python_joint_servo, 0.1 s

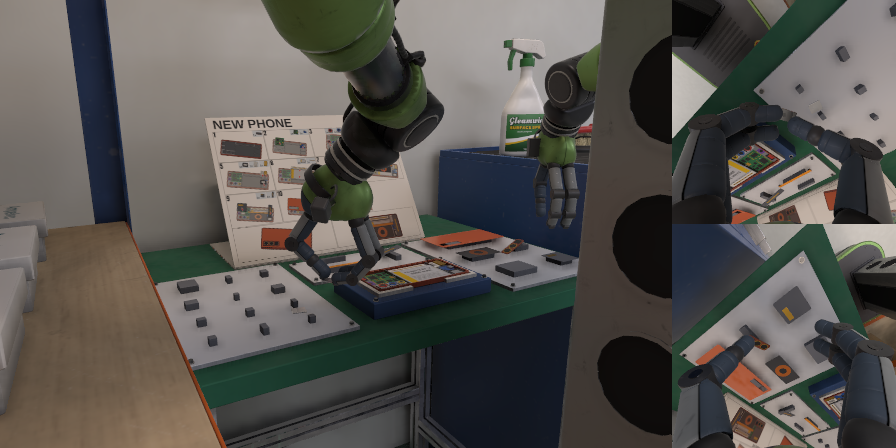R joints 13 -32 109 -17 -40 -153, 297 -291 86, 0 0 -100, -86 50 0, 66, tips 0 -42 145, 12 41 147, -12 41 147. L joints -47 -30 101 -46 -76 -74, 257 160 54, 8 3 -100, 72 69 8, 6, tips 0 12 129, 12 -10 130, -12 -12 130. Torso joints 824. Base. Camera -282 428 271, 87 -44 -23, -46 -89 -2
right.servo_j([0.226, -0.557, 1.904, -0.299, -0.693, -2.675])
right.gripper.move(0.066)
right.move_thumb(0.000, -0.042, 0.145)
right.move_index(0.012, 0.041, 0.147)
right.move_middle(-0.012, 0.041, 0.147)
left.servo_j([-0.827, -0.521, 1.767, -0.807, -1.328, -1.299])
left.gripper.move(0.006)
left.move_thumb(0.000, 0.012, 0.129)
left.move_index(0.012, -0.010, 0.130)
left.move_middle(-0.012, -0.012, 0.130)
torso.move(0.824)
base.move(0.000, 0.000, 0.000)

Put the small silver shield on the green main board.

right.servo_j([0.226, -0.557, 1.904, -0.300, -0.693, -2.674])
right.move_index(0.012, 0.042, 0.147)
left.servo_j([-0.811, -0.379, 1.693, -0.685, -1.629, -1.087])
left.gripper.move(0.004)
left.move_thumb(0.000, 0.011, 0.128)
left.move_index(0.012, -0.009, 0.130)
